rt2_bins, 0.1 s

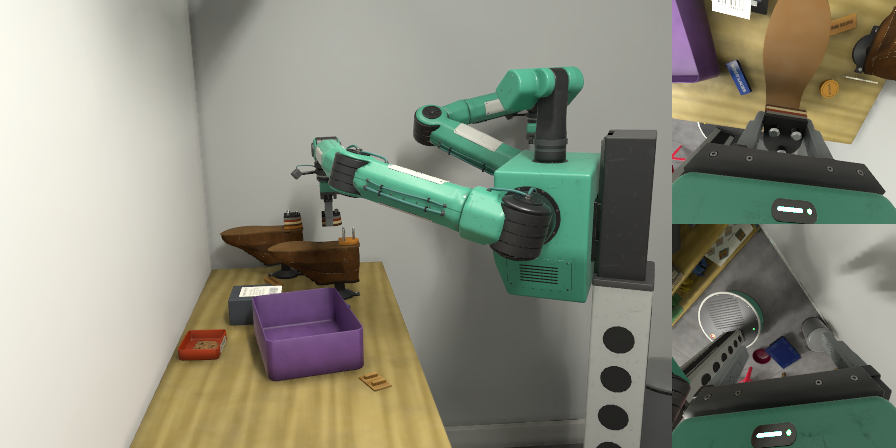R 171 -552 1141, 0 0 -100, 0 -100 0, 110. L 683 -90 1019, 0 0 -100, 47 -88 0, 55. Base. Camera -156 1554 1469, 43 -87 -24, -90 -44 -4

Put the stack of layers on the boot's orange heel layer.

0 128 128 128 128 128 128 0 121 124 127 128 128 128 151 128 128 128
